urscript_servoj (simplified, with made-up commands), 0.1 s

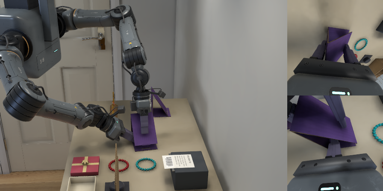R joints 80 55 -124 123 8 -46 -91, 496 -150 20, 74 31 -60, 38 -93 0, 0. L joints 99 -6 -116 73 -51 13 16, 525 -133 61, 10 -26 -96, 37 -89 27, 57. Torso joints 558. Base. Camera 793 -1386 798, -19 89 -42, 98 20 -1
right: servoj([1.3968, 0.9548, -2.1705, 2.1445, 0.1440, -0.8024, -1.5951])
right: rq_move(255)
left: servoj([1.7342, -0.1039, -2.0234, 1.2673, -0.8852, 0.2303, 0.2861])
left: rq_move(101)
set_torso([0.558])
set_base([0.000, 0.000, 0.0000])

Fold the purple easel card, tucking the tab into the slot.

right: servoj([1.3936, 0.9515, -2.1726, 2.1405, 0.1349, -0.8023, -1.5896])
left: servoj([1.7288, -0.1084, -2.0261, 1.2594, -0.8828, 0.2302, 0.2837])
left: rq_move(130)
set_base([0.000, 0.000, 0.0002])
